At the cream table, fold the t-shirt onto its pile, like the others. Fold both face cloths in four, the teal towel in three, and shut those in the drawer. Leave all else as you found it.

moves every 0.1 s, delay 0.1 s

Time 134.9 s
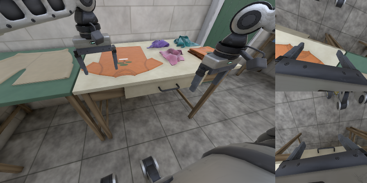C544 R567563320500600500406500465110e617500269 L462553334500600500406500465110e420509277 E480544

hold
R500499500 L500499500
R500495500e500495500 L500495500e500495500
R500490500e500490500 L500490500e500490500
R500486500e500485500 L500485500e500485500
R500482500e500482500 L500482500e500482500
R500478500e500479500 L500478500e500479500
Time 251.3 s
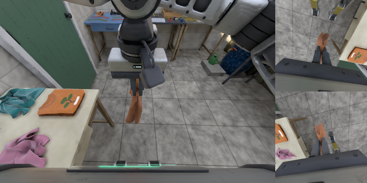C552 R500557328500600500600500500008e567517306 L500557292500600500400500500007e429493296 E500552

B573500500
B573500500
B573500500
L500500500500500500500 B572500500
B570500500
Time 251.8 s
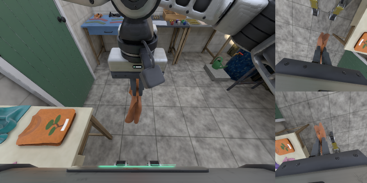C552 R500557328500600500600500500008e567517306 L500557292500600500400500500007e429493296 E500552

B568500500
B565500500
B562500500
B558500500
B554499500
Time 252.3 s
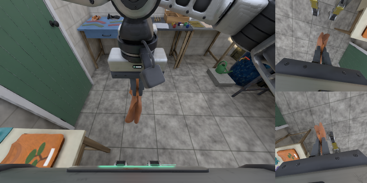C552 R500557328500600500600500500008e567517306 L500557292500600500400500500007e429493296 E500552

B549499500
L500500499 B544500500
B539501499
B533500500
B527500500
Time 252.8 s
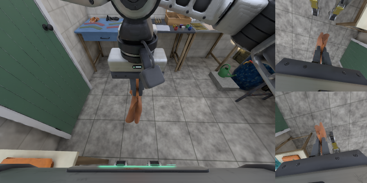C552 R500557328500600500600500500008e567517306 L500557292500600500400500500007e429493296 E500552

B520500500
B514500500
B507500500
hold
hold
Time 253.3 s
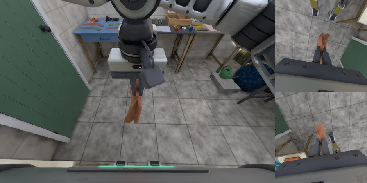C552 R500557328500600500600500500008e567517306 L500557292500600500400500500007e429493296 E500552

hold
hold
hold
hold
hold
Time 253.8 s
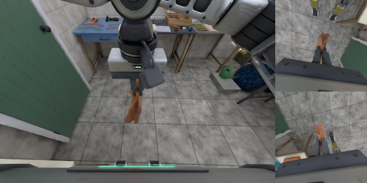C552 R500557328500600500600500500008e567517306 L500557292500600500400500500007e429493296 E500552

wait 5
R495500499 L495500499
R490500499 L490500499
R484500498 L484500498
R480500497 L480500497
R478500497 L479500497
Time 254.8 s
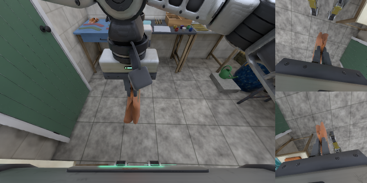C552 R494557327500600500600500500008e561516307 L494557291500600500400500500007e422493295 E500552

R478499497 L478499497
R479500497 L478499497
R479500498 L479500497
R483500498 L483500498
R488500498 L488500499
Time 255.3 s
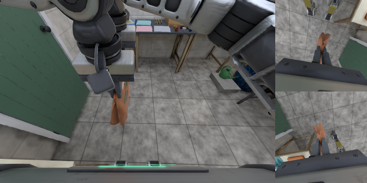C552 R483557325500600500600500500008e551516307 L483557289500600501400500500007e411495290 E500552

R494500499 L494500499
hold
hold
hold
B501500500
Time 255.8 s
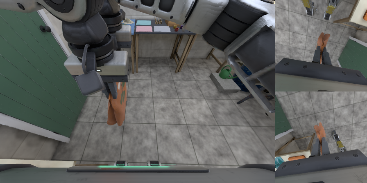C552 R481557325500600500600500500008e549516307 L481557289500600500400500500007e410496290 E500552

B508500500
B518500500
B530500500
B540500500
B549500500
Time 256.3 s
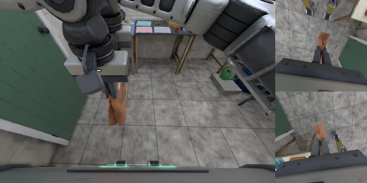C552 R481557325500600500600500500008e550516307 L481557289500600501400500500007e410496290 E500552

B556500500
B562500500
B565500499
R500500501 B567500499
B567500500
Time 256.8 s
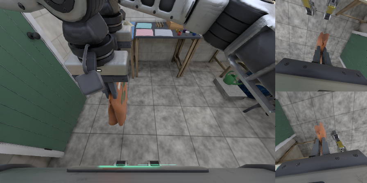C552 R481557325500600500600500500008e550516307 L481557289500600500400500500007e410496290 E500552

B565500500
B561500500
B556500500
B549500500
B540500500
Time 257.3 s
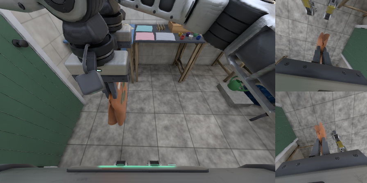C552 R481557325500600500600500500008e549516306 L481557289500600500400500500007e410496289 E500552

B530500500
B520500500
B509500500
B503500502
B502500508
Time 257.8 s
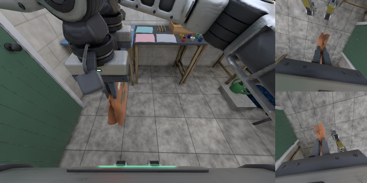C552 R481557325500600500600500500008e549516307 L481557289500600500400500500007e410496290 E500552

B506500515
B510500522
B513500529
B515500536
R499500500 B517501542
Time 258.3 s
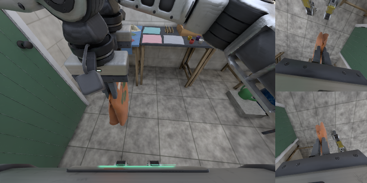C552 R481557325500600500600500500008e549516307 L481557289500600500400500500007e409496290 E500552

B520501548
L499500500 B522501553
B524501558
B526502563
B528502568
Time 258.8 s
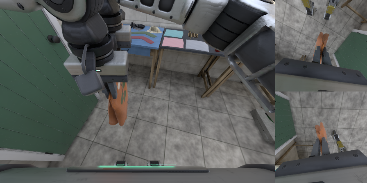C552 R481557325500600500600500499008e549516307 L481557289500600501400500500007e409496290 E500552

R499500500 B529502572
R499500500500499500500 B531502576
L500500500500499500500 B532502579
L499500500 B533502581
B534503582
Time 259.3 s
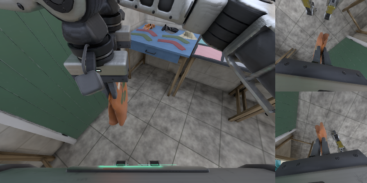C552 R481557325500600500600500500007e549516307 L481557289500600500400500499007e409496289 E500552

B534503584
B534503585
B534503585
B535503584
B534502583
